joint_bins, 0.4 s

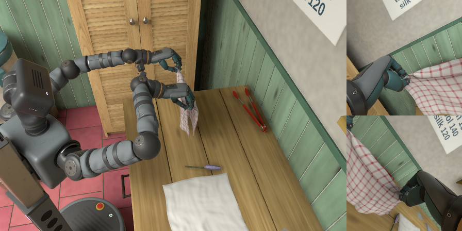R joints 144 50 -124 111 59 -94 79, 493 -320 1061, 22 -42 -88, 77 -48 43, 0, tips 14 33 125, 18 48 125, 5 47 126, -12 47 122, -28 49 110. L joints 101 1 -86 50 76 -25 33, 647 -162 1061, 40 -52 -76, -69 38 -62, 0, tips 16 -34 124, 18 -48 125, 5 -48 124, -13 -47 122, -28 -49 109. Torso joints 603. Camera -163 -738 1879, 53 39 -75, 60 -80 0

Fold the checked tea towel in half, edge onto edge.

127 132 126 127 120 135 125 0 128 128 128 128 128 128 128 128 128 128 128 128 128 128 128 126 118 132 110 139 130 112 0 128 128 128 128 128 128 128 128 128 128 128 128 128 128 128 128
